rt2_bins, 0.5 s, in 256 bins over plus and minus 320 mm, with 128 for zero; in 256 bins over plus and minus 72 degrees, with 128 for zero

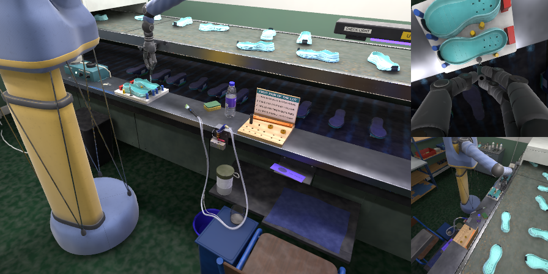R 668 -169 913, 3 4 -100, 57 82 5, 2, tips 0 -14 176, 15 13 178, -15 9 178. Base. Camera -1010 -1080 1562, 80 24 -55, 30 -96 1

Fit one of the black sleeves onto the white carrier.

0 125 129 127 128 126 128 255 128 128 128 128 128 128 128 128 128 128 128 128
